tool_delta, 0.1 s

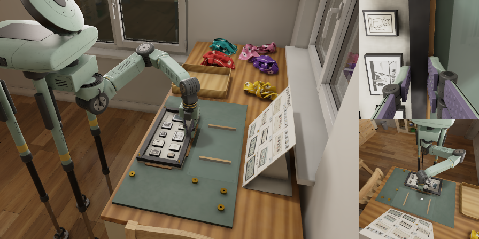R 33 862 1085, 0 100 0, 97 0 -25, 21. Base. Camera 922, -1 59 81, 100 2 0

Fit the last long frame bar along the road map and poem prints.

R501500501500499500490 B500500500
